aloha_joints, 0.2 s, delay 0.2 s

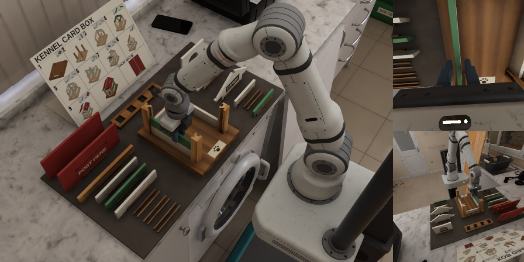R joints -12 24 120 0 36 16, 494 94 117, 0 0 -100, -6 -100 0, 24. Torso joints 607. Base. Camera 25 716 1213, 32 -49 -81, -84 -54 0
[-0.213, 0.416, 2.102, 0.001, 0.620, 0.275, 0.22, 0.607, 0.000, 0.000, 0.000]

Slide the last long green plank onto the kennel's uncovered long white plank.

[-0.255, 0.369, 2.032, 0.001, 0.737, 0.131, 0.22, 0.607, 0.000, 0.000, 0.001]
